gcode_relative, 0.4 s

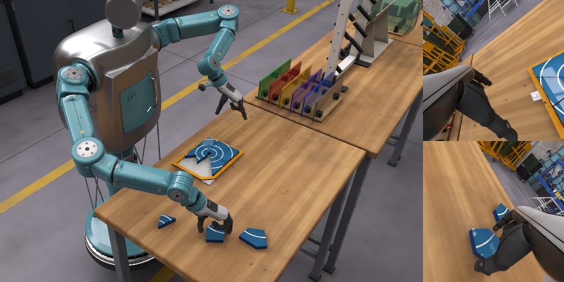R 651 -296 24, 0 0 -100, 89 45 0, 49, tips 15 3 124, 16 90 125, 6 44 75. L 446 197 104, 0 0 -100, -98 -22 0, 72, tips 15 12 123, 15 -105 124, 6 -44 74. Base. Camera 1034 -1046 1028, -38 69 -61, 87 50 3

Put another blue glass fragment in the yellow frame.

T1 G91 G1 X-0.1 Y-0.8 Z-3.5 A0.0 B0.0 C0.0 S41.8
T1 M100 (thumb) 0.0 6.0 0.0
T1 M100 (index) 0.0 -7.0 0.0
T2 G91 G1 X0.0 Y0.0 Z0.0 A0.0 B0.0 C0.0 S72.0
